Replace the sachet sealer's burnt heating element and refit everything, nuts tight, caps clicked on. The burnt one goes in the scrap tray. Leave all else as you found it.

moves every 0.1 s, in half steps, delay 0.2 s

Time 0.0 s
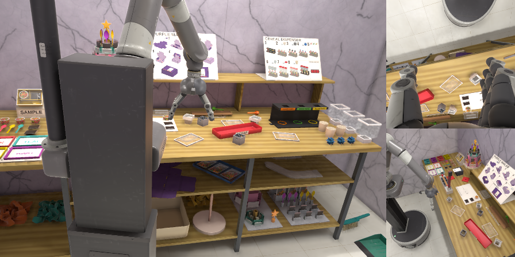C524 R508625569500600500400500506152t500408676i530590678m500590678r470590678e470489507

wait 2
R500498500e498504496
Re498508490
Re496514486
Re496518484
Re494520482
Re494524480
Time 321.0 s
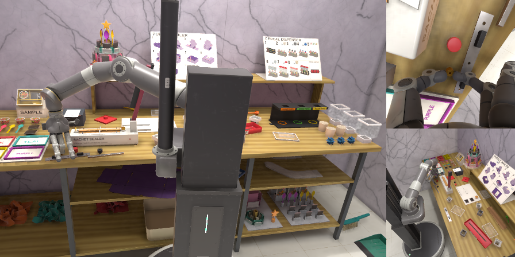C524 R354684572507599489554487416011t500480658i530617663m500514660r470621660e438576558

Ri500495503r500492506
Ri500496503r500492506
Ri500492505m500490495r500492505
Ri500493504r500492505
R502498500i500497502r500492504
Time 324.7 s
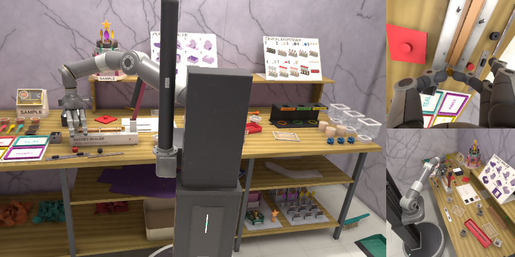C524 R363665602506599489549487414010t500481658i530595677m500514660r470594676e446571569

R498500500500582500500t500509496m500485492
R498500500500594500500
R498500500498594500500m500485491
R498502500498594500500t500509495
R498502500500594498500
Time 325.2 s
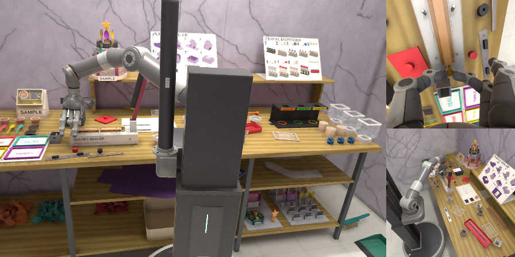C524 R363665602498599487493487401010t500481658i530595677m500514661r470594676e447567568

R498502500500594498500e499468470
R498502500500596500500
R498502500500594500500
R498502500500594500500
R498502500500594500500
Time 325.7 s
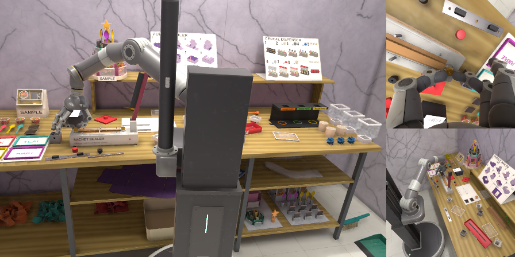C524 R363665602488599494412487454010t500481658i530595677m500514660r470594676e448556561

R498502500500594500500
R498502500500594500500
R500502500500594500500
R500502500500596500500e473512449
R498502500500598498500
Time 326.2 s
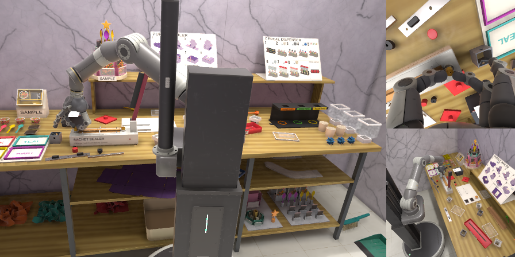C524 R363665603488599505407487534010t500481658i530595677m500514660r470594676e446553552

R498502500500598498500
R498502500500600500500
R498502500502604500500
R498502500502606498500
R498502500500606500500
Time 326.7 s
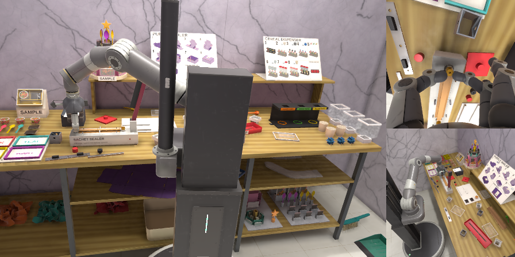C524 R364665603499599512486488598010t500481658i530595677m500514660r470594676e437560538

R498502502500610500500e475556491
R498502502500604498500
R498502502502564498500
hold
hold
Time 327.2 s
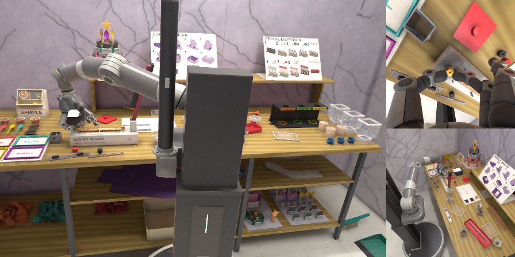C524 R364665602509599508567488573010t500481658i530595677m500514660r470594676e432571536

hold
R498500502t500505498m500492496
R496500502502492498500t500500501m500499500
R496500502502452498500t500498500m500501500
R498500502502408500500t500497500m500503500
R500500500500390500500t500496500m500503500
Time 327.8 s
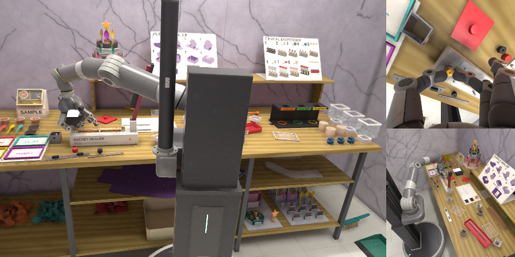C524 R363665602509599510565487575010t500481658i530595677m500514661r470594676e432572535

R500498498500390500500t500498500i500502499m500504500r500502499
R500500500500394500500t500500499i500515492r500513493
R500498498500396500500i500520488r500517491
R502498500500400502500t500501500i500520487r500521488e527464531
R502500500500402502500i500515489m500500499r500513491
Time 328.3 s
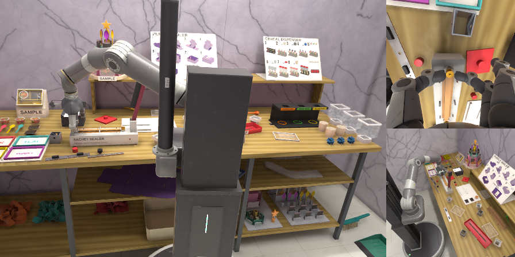C524 R363665602495599512459486590017t500478658i530607670m500519661r470605670e439557539

R502500500500402500500i500510492r500511491
R500498500500404500500i500506495r500507494
R500498500498406500500i500504497r500506495
R500500500498408500500
R502500502500408500500
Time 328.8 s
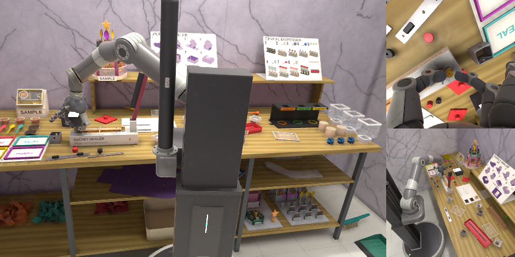C524 R362665602487599504405486528017t500479658i530623658m500519660r470623658e445552549

R502500502500408500500
R502500502498406500500
R502500500498406500500e502528534
R500500500500406502500
R500500500500406502500
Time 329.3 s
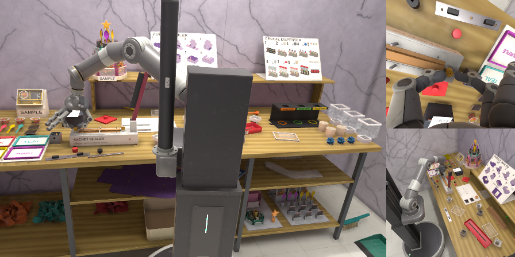C524 R363665602490599491425486435017t500479658i530625657m500519660r470624657e449557564

R500502500500406500500
R500502500500406500500e499546532
R500500498500404500500e503554543
R502500500500402500500e502558540
R500500502500414500500e501550526
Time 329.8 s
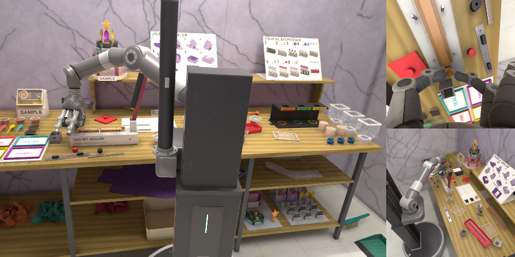C524 R363665601499599486498486401017t500479658i530625657m500519660r470624657e449566570

R500500502500452500500
R502500500500486498500
hold
hold
R498500498
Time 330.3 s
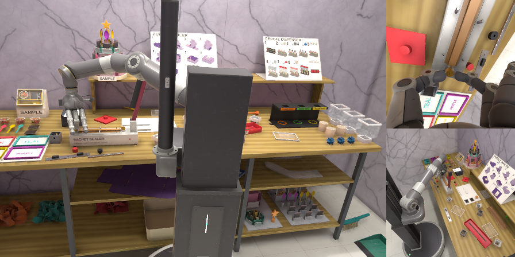C524 R363665602507599487547486413017t500479658i530625657m500519660r470624657e449576576

Rt500502500m500499500
Rt500505500m500495500
R502500500500504500500t500505500
R502500500500506500500t500500499m500495500
R502500498500508500500t500500499m500499500
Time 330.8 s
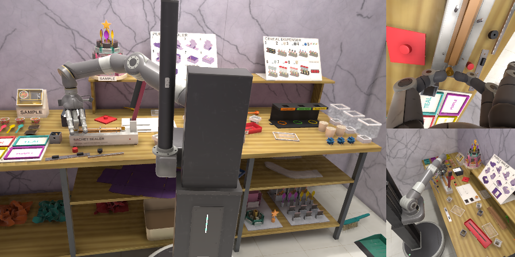C524 R363665602507599487545486412011t500480659i530625657m500515660r470624657e449576576

R502502498500538500500t500504497i500498501m500495497r500497503e506482499
R500502498500578500500t500508496i500495505m500490494r500494505e504458482
R502500498500594500500t500510495i500493506m500486492r500493506e499444468
R502498498500596500500i500492506r500492506
R502500498500594500500i500492506r500492506e510456483
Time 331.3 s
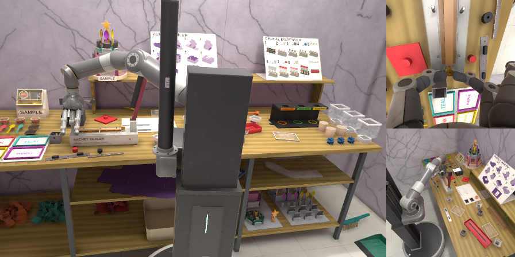C524 R363665602500599486498486401011t500480658i530620661m500514660r470619661e449568572

R502500498500590500500i500492506r500492506
R502500496500590500500i500492505r500492505
R500500496498592500500i500492505r500492505
R500500496498594500500i500492505r500492505
R500500496500594500500i500492505r500492505
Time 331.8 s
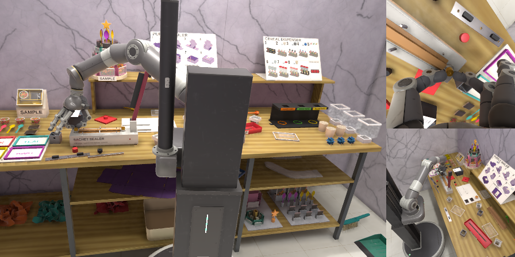C524 R363665602489599491421486440011t500480658i530607670m500514660r470607670e451558567

R501500494500594500500i500494503r500492504e487474452
R499500494500594500500
R499500494500594500500
R499500494500594500500i500497501r500497501
R498500496500596500500
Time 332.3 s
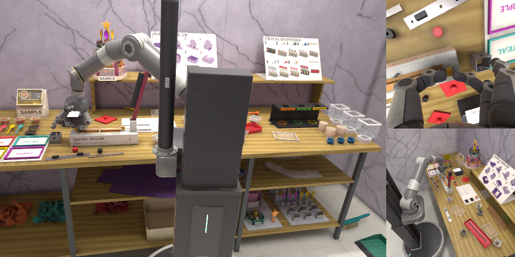C524 R363665603487599502402486516011t500480658i530599675m500514660r470597675e449552558

R496500496500596500500i500496501
R496500496500598500500
R496500496500600500500
R496500496502602500500
R496500498502606500500
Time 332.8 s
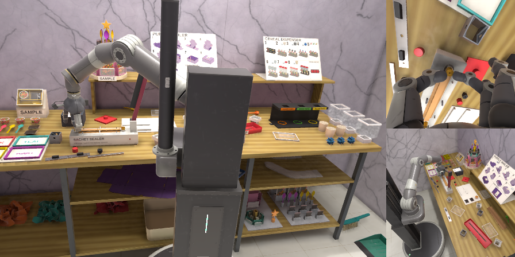C524 R363665603495599512464487593011t500480658i530594676m500515660r470595676e441556543

R494500497500612500500e469554472
R494500499500614500500
R496500500502612500500
R496500502502612500500
R496500502500614500500
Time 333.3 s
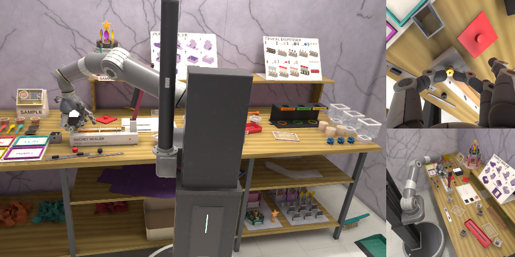C524 R364665602508599511555487582011t500480658i530594676m500515660r470595676e434566538

R498500502500614500500
R498500502500610500500
R500500502500574500500
R500500502500528500500
hold
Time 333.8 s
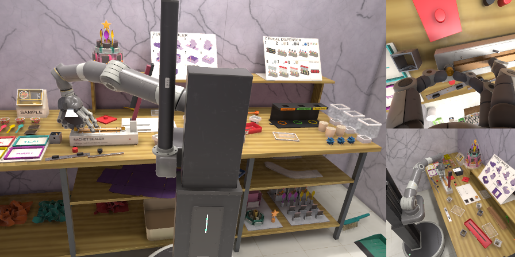C524 R363665602514599498599486490011t500481658i530594676m500515660r470595676e431580544

hold
Rt500506497m500491495
R500500504500492500500t500501499m500498499
R500500504500452500500t500499500m500501500
R502500504500408500500t500497500m500503500
R500498500500388500500t500496500
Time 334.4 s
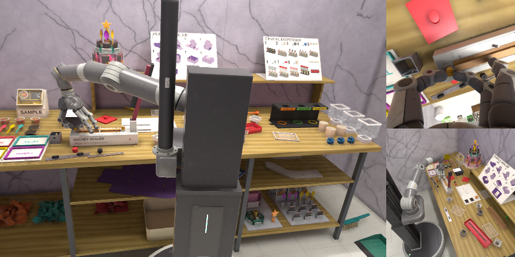C524 R363665602514599499599486495011t500481658i530594676m500515661r470595676e432579543

R500498498502386500500t500497500i500502499m500503500r500502499
R500498498502386500500t500499500i500516492r500515492e511448473
R500498498500386500500t500501500i500520489r500517491
R500498498500388500500i500516490r500516490
R500498500500392502500i500514491r500515490
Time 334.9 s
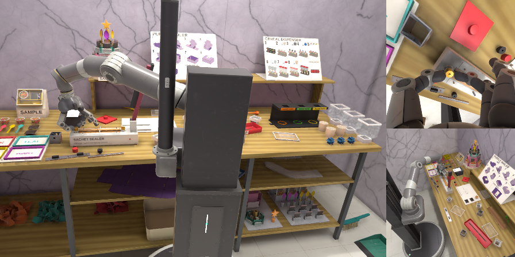C524 R363665603509599511560486579018t500477658i530599674m500518661r470599674e433569538

R500500498500394502500t500501500i500512491r500512491
R502500500500396500500r500508493
R500498500500400500500i500503497r500503497
R500498500500402500500i500505496r500503497
R502500500500402500500r500503497
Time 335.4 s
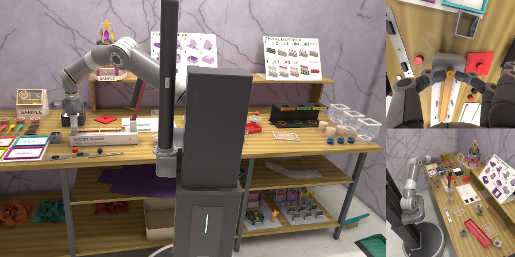C524 R363665602495599513461486591017t500479658i530621660m500519661r470620661e441556543

R502500502498404500500i500503497e523494547
R502500502498406500500r500503497
R502500500500406500500r500506494
R502498502500406500500
R500500502498408500500
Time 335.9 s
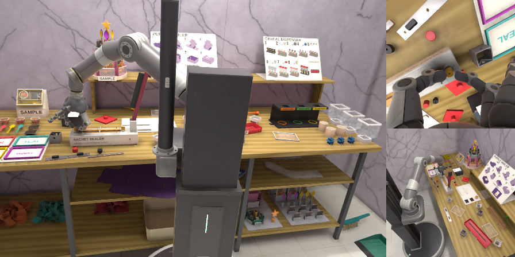C524 R363665602487599502402486512017t500479658i530624657m500519661r470618663e449552558

R500500500498408500500
R500500500498410500500
R500500500500410502500
R500502500500410502500
R500500498500406500500e502546538
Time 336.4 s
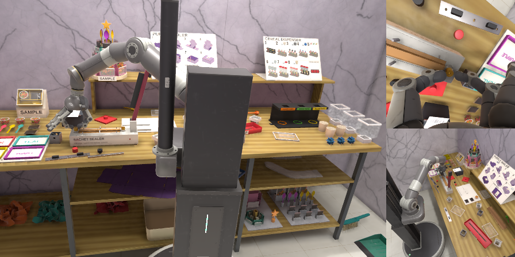C524 R363665602490599491424486437017t500479658i530625657m500519661r470619662e451558567

R502500498500404500500e507558551
R502500502500404500500e503562543
R500500500500404500500e495562528
R498500500500410500500e490556515
R500502500500442500500
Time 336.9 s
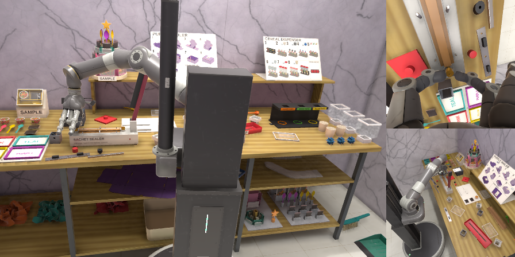C524 R363665602502599486514486402017t500479658i530625657m500519661r470619662e452574579

R502502500e496514504
hold
hold
R498498498t500503500m500496500
R498498498500504500500t500505500m500494500
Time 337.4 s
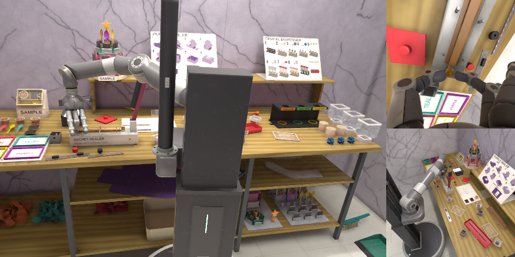C524 R363665602506599487546486413017t500479658i530625657m500519661r470619662e451579580

R500498500500508498500t500505500
R502500500500514498500t500499499m500494499
R502502498500544500500t500501498i500499501m500496497r500505495e508474499
R502500498500578500500t500505496i500494505m500491494r500502498e507452489
R500500498500592500500t500509495i500493506m500488492r500498501e507440477
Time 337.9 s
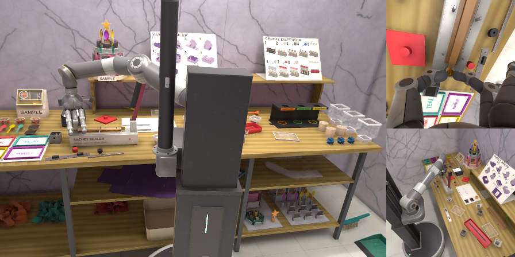C524 R363665602506599487536485408010t500480658i530625657m500514661r470619662e452577580

R500500498500592500500t500510495i500492506m500487492r500495504e502438466
R500498498500590500500i500492506r500495504e500444464
R500498500500592500500i500492506m500486492r500497502
R500498498500592500500t500510495i500492505r500498502
R500498498500590500500i500492505r500498501
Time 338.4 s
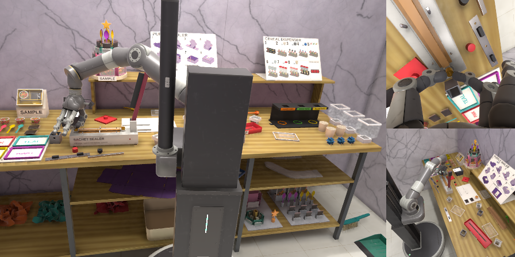C524 R363665602494599487453486413010t500480658i530614665m500514660r470611668e452562572

R500498498500588500500i500492505r500498501
R500498498500588500500i500492505
R500498498500590500500i500492504
R500498498500590500500
R498498498500590500500i500495502
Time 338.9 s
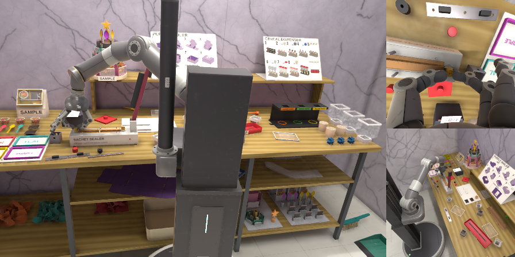C524 R363665602487599497403486481010t500481658i530602673m500514661r470603673e452554564

R498500498500592500500e476494445
R498500498500594500500
R498498498500596500500
R498498498500596498500
R498500498502598498500
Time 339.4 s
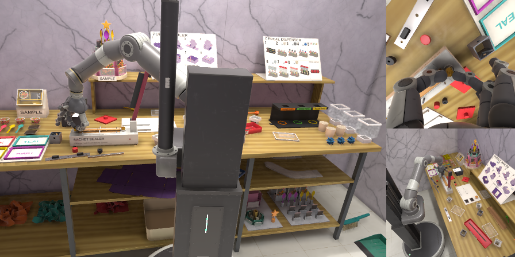C524 R363665602488599507419486557010t500481658i530596675m500514661r470603673e447552554

R498500498502602500500
R498500498500606500500
R496498500500608500500
R496498500500610498500
R496500500500612498500
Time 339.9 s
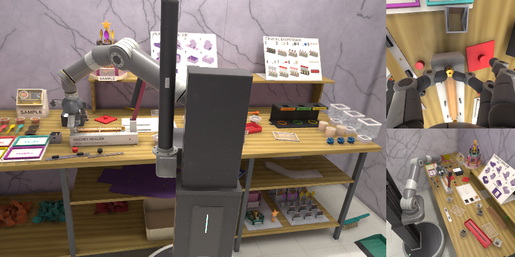C524 R363665602500599513503487599010t500481658i530596676m500514661r470603673e439559543

R498500500502612500500
R498500500502612500500
R498500502500612500500
R500500502500612500500
R500500502500578500500
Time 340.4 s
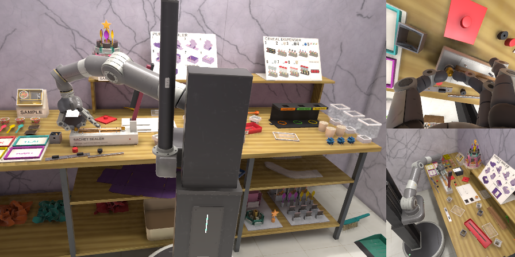C524 R364665602512599506589486543010t500481658i530596676m500514661r470603673e433573542

R500500502500530500500
hold
hold
R500500502500500498500t500506497m500490494r500503498
R500500502500492498500t500501499m500497499r500501499
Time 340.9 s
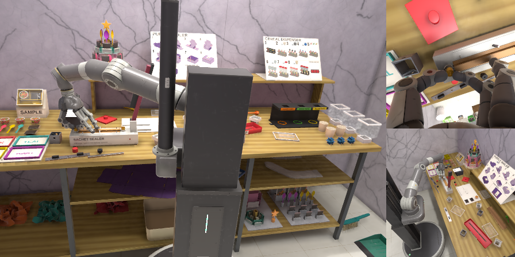C524 R363665602513599498598487488009t500481658i530596676m500514661r470603673e433578546

R500500502500452500500t500499500m500501500r500501500
R500500502500410502500t500497500m500502500
R502500502500392500500t500495500m500504500
R502498500500388500500t500497500
R500498500500390500500t500499500i500512494m500503500r500509494
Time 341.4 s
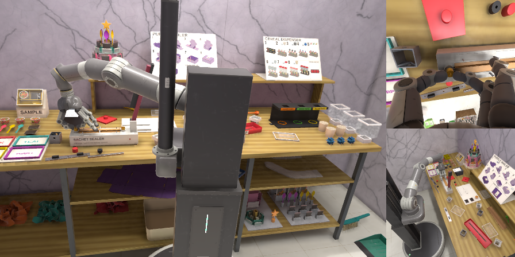C524 R363665602513599503596487523011t500481658i530596676m500515661r470602674e433575544

R498498498500392500500t500501500i500520489m500501499r500513491
R500500498500390500500i500519488r500512491e521452496
R500498500500390502500i500514490r500511491
R500498500500394502500i500510492r500510492
R502498500500396500500i500507494
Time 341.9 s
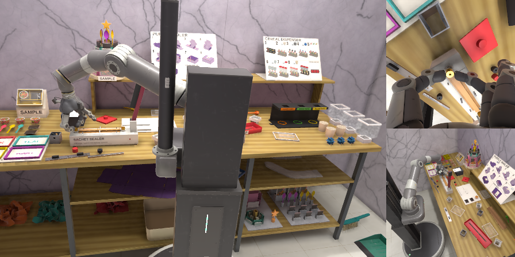C524 R363665602502599513515487598017t500478658i530615665m500518660r470615665e439560543

R502500498500398500500r500504497
R500498500500400502500i500502498r500501499
R500498500500402502500
R500500500500404500500i500501499r500501499
R500500500500408500500r500502498
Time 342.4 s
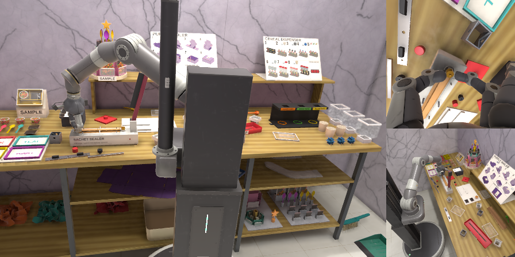C524 R363665602489599509425486565017t500479658i530624658m500518660r470623658e447552553

R502500502498410500500
R504500504498410500500
R502500502498408500500r500503497
R500500500500408500500
R500500500500410500500
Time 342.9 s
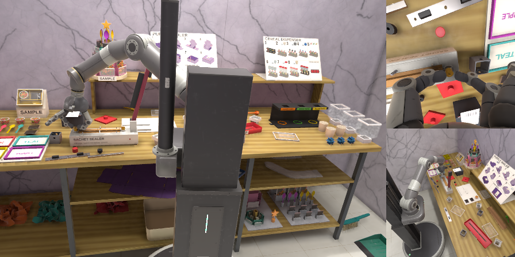C524 R363665602486599498401486490017t500479658i530625657m500518660r470622659e452554564

R500500500500410500500
R500500500498410500500
R500500500498412500500
R500502498500412500500e499546530
R500500498500440500500
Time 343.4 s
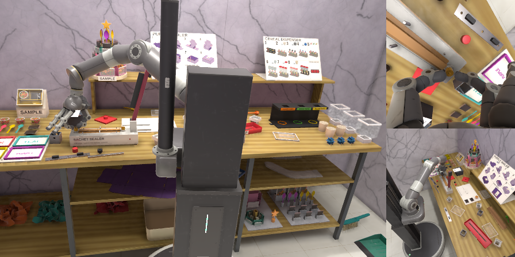C524 R363665602494599487453486413017t500479658i530625657m500519660r470622659e452564574

R502500502500478500500
R500500500500496500500
R500500498
Rt500502500m500498500r500502498
R500498500500502500500t500505500m500495500
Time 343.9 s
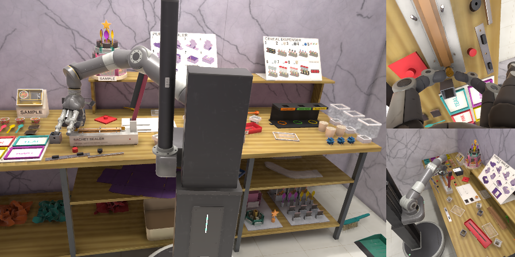C524 R363665602498599486487486402017t500479658i530625657m500519660r470622659e452569577

R500498500500504500500t500505500m500495500
R500500500500506500500t500500499m500495500r500503497
R500500498500508500500t500500499m500499499
R500500496500534500500t500504497i500497503m500494496r500502498e503482492
R500500498500568500500t500508496i500493506m500489494r500498502e497460470
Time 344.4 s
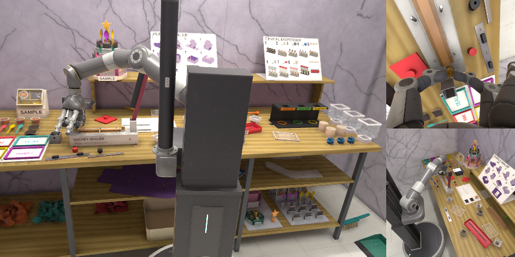C524 R363665602498599486484486402011t500481659i530625657m500515661r470621660e452569577

R500500498500586500500t500510495i500493506m500486492r500494505e494452459
R500500498500590500500i500492506r500492506
R500500498500590500500i500492506r500492506
R500500498500590500500t500510495i500492506r500494504
R500500498500590500500i500492505r500494504
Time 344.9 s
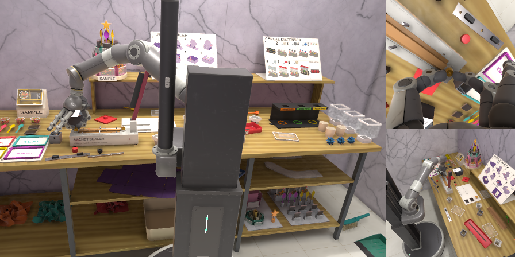C524 R363665602490599491425486436011t500480658i530616664m500514660r470614666e452558569

R498500498500590500500i500492505r500495503
R498500498500592500500i500492505r500495503
R498500498500580500500i500492505r500496502
R498500498500544500500i500493504r500496502
Ri500496502r500496502
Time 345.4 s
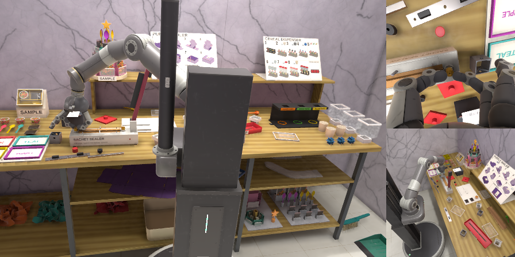C524 R363665602487599502402486517011t500480658i530604672m500514660r470605672e450552559

Rm500485491r500496502
Ri500498500r500496502
hold
Ri500497501r500497501
hold
R498500498500514500500t500514492i500501500m500480487
R498500498500548500500t500520488m500471479
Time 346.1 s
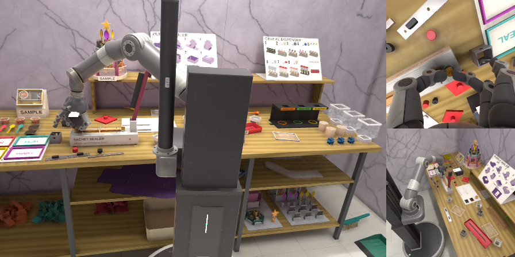C524 R363665602487599503405487529011t500480658i530596675m500514660r470598675e449552558

R498500498502574500500i500501500m500470478r500499500e477502453
R496500498502584500500t500521487i500498500
R498500498500586500500i500498501m500469477r500499501
R498500500500588500500r500499501
R496500500502574500500
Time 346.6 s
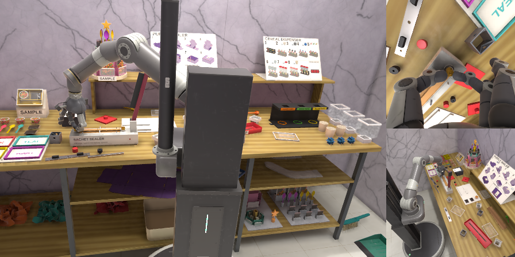C524 R363665602491599510431487571010t500481659i530596676m500514661r470596676e445553550

R496500500502538500500
hold
hold
R496500500500536500500
R496500502500574500500
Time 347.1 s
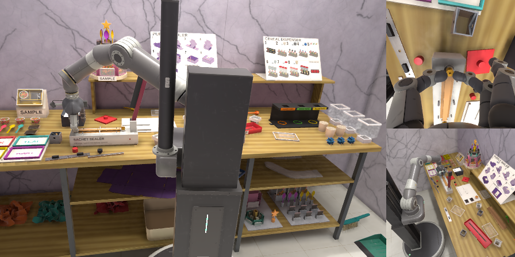C524 R363665602497599513475487596010t500481659i530595676m500515661r470595676e441556544

R496500502502584500500
R498500502502586500500
R498500502500586498500
R498500502500580498500
R498500502502550500500
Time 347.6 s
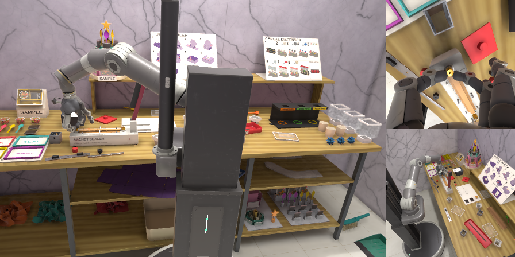C524 R364665602506599512542487590010t500481659i530595676m500514661r470595676e435566540

R498500502502518500500
hold
hold
R498500502500538500500
R498500502500572500500
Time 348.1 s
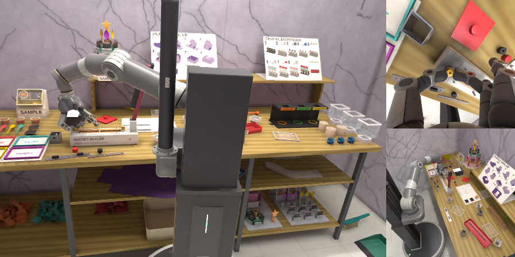C524 R364665602510599510567486573010t500481659i530595676m500515661r470595676e434569540

R500502502500552500500
hold
R500502498
R500502498500502498500
hold
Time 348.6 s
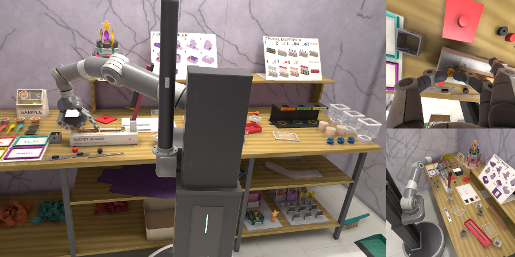C524 R363665602512599506588487546010t500481659i530595676m500515662r470595676e433573542

Rt500520487i500499500m500468475
R500502498500504500500
R500502498500524500500
R500502498500546500500
R500502500500554500500
